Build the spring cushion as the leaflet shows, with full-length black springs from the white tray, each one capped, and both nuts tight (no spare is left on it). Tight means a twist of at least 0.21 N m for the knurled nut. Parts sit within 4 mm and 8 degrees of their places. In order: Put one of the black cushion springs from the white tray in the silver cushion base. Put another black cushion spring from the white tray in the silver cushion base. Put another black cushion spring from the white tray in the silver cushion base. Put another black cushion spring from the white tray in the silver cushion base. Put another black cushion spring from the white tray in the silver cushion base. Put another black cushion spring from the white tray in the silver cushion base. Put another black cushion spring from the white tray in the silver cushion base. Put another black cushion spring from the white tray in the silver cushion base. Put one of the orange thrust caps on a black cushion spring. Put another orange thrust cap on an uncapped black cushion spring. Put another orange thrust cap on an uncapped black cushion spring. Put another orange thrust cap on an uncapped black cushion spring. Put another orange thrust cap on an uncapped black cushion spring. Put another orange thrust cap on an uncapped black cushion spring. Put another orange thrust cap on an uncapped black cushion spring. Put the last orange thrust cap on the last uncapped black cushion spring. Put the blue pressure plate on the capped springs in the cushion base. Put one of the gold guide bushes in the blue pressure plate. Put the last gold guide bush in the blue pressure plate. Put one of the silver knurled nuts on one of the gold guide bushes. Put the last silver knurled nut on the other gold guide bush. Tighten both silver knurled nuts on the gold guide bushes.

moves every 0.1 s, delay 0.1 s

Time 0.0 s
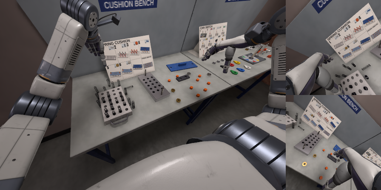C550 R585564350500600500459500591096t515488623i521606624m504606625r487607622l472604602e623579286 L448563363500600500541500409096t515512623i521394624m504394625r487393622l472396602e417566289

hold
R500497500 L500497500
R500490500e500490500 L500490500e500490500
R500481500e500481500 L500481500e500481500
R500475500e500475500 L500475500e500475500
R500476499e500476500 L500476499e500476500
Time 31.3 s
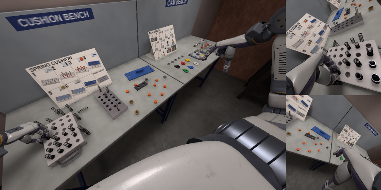C550 R585564350500600500459500591096t515488623i523606624m506606625r490541566l479539560e623579286 L371628287500600500477500403007t515465623i524440625m506444625r490460563l479460556e365567183

L500474500t501489497r500500497l500500498
L504459503r500500497l500500498
L512453509499500499500
L524461518t501488496r500499497l500499498
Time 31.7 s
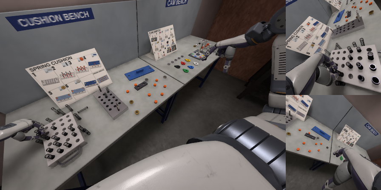C550 R585564350500600500459500591096t515488623i523606624m506606625r490541566l479539560e623579286 L373616288500600500477500403007t515465624i524441625m505444625r490460559l479460554e365564184

L536477527497500498500
L544492534497500498500
L547501536497500498500r499499499l500499498
L549504537497500498500e505534556
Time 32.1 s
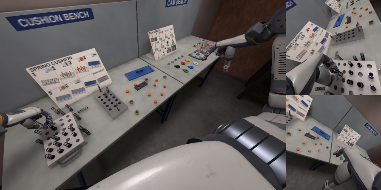C550 R585564350500600500459500591096t515488623i523606624m506606625r490541566l479539560e623579286 L388610299503600496477497403007t515465624i524441625m505444625r490459557l479459552e365580199

L549506536497500498500
L549506536497501498500r500499499
L548507535497501498500
L548508536497500498500
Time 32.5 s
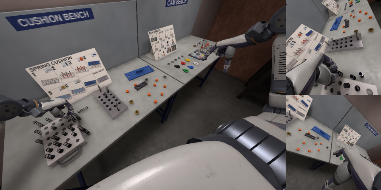C550 R585564350500600500459500591096t515488623i523606624m506606625r490541566l479539560e623579286 L406612312505600492476494403007t515465624i524441625m505444625r490458556l478458551e369590221

L548509536497500498500
L548509536497500499500
L548509535498500499500
L548509535498500498500
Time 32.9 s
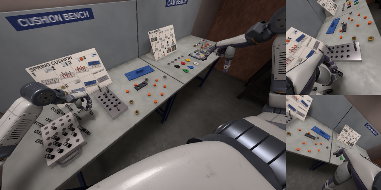C550 R585564350500600500459500591096t515488623i523606624m506606625r490541566l479539560e623579286 L425616326507599488476490403007t515465624i524441625m505444625r490458556l478458551e378595241

L548509535498500498500m501504499r500499500
L547509536497500498500
L547510536498500498500
L544510533498499498500
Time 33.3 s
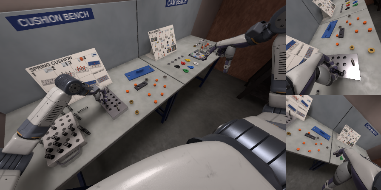C550 R585564350500600500459500591096t515488623i523606624m506606625r490541566l479539560e623579286 L443619339510598484476487404008t515465624i524441625m507444625r490457556l478458551e391598258

L539509528498499499500
L531508522499500499500
L521508515
L511507508500500499500
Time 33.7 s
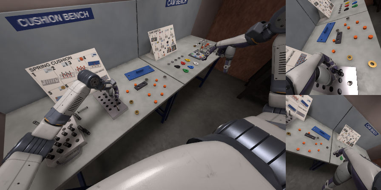C550 R585564350500600500459500591096t515488623i523606624m506606625r490541566l479539560e623579286 L456623348511598482476485404008t515465624i524441625m507444625r490457556l478458551e401598267

L504504503
hold
hold
hold
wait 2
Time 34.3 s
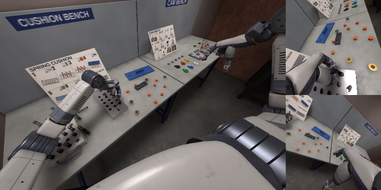C550 R585564350500600500459500591096t515488623i523606624m506606625r490541566l479539560e623579286 L457624349512598482476485404008t515465624i524441625m507444625r490457556l478458551e402598268

hold
L499500501
L498501502t500489497i498509497
L497502502
L497502502
L497502502
